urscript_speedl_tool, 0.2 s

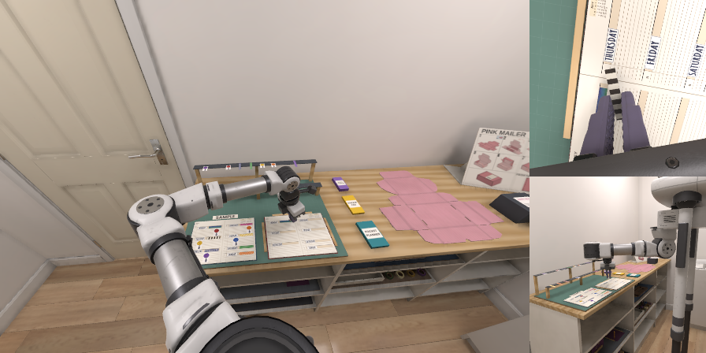R 112 572 449, 19 98 10, 47 0 -88, 10. Base. Camera 1477, 0 63 78, 100 0 0

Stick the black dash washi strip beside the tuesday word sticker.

speedl(in_tool([-0.140, 0.059, 0.035, -0.20, 0.01, 1.04]), a=5)
rq_move(239)
set_base([0.000, 0.000, 0.00])
